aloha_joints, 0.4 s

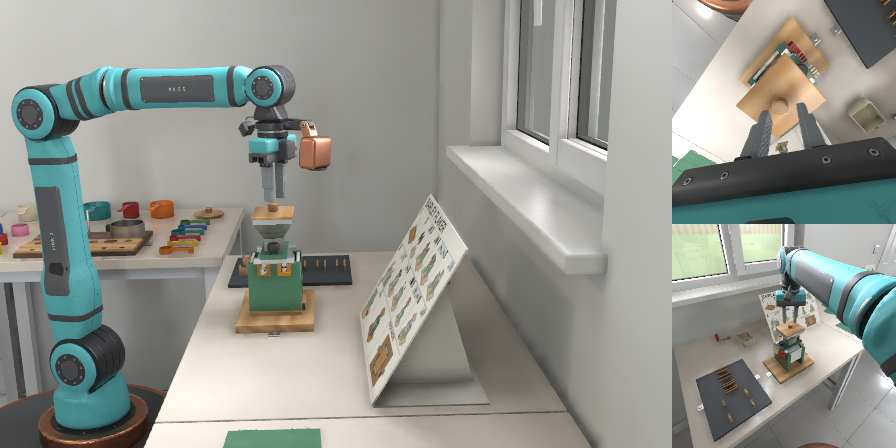R joints 3 -9 97 0 91 13, 566 -29 257, 0 -1 -100, 27 96 -1, 33. Camera 1094 -1551 586, -25 94 -24, 97 25 -2
[0.054, -0.149, 1.699, -0.006, 1.589, 0.225, 0.30]

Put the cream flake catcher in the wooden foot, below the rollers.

[-0.050, -0.048, 1.612, -0.037, 1.567, 0.542, 0.30]
